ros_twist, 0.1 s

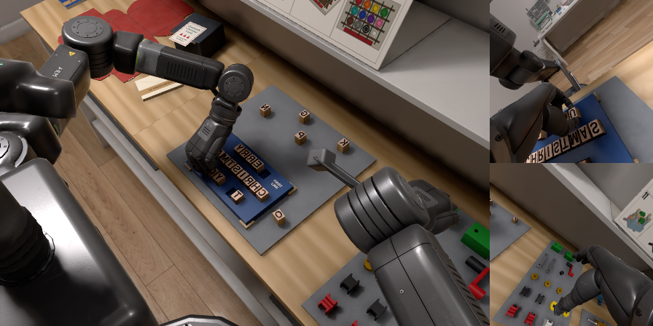R 434 -211 1032, 0 0 -100, 100 0 0, 96, tips 15 -12 123, 21 106 124, 4 106 125, -13 107 122, -28 104 102. L 363 239 823, -2 -1 -100, 100 3 -2, 6, tips 14 -33 124, 16 -63 125, 7 -45 63, -10 -43 56, -22 -42 51. Base. Camera 115 -338 1612, 32 52 -79, 77 -63 -11

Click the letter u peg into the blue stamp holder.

right_twist: {linear: {x: 0.000, y: 0.000, z: 0.000}, angular: {x: 0.00, y: 0.00, z: 0.00}}
right_gripper: {position: 0.096}
right_thumb: {thumb_x: 0.000, thumb_y: 0.000, thumb_z: 0.000}
right_index: {index_x: 0.000, index_y: 0.000, index_z: 0.000}
right_middle: {middle_x: 0.000, middle_y: 0.000, middle_z: 0.000}
right_ring: {ring_x: 0.000, ring_y: 0.000, ring_z: 0.000}
right_little: {little_x: 0.000, little_y: 0.000, little_z: 0.000}
left_twist: {linear: {x: 0.009, y: -0.004, z: 0.042}, angular: {x: 0.00, y: 0.00, z: 0.00}}
left_gripper: {position: 0.000}
left_thumb: {thumb_x: -0.034, thumb_y: 0.252, thumb_z: 0.139}
left_index: {index_x: -0.049, index_y: -0.258, index_z: 0.153}
left_middle: {middle_x: 0.000, middle_y: 0.000, middle_z: 0.000}
left_ring: {ring_x: 0.000, ring_y: 0.000, ring_z: 0.000}
left_little: {little_x: 0.000, little_y: 0.000, little_z: 0.000}
cmd_vel: {linear: {x: 0.000, y: 0.000}, angular: {z: 0.00}}
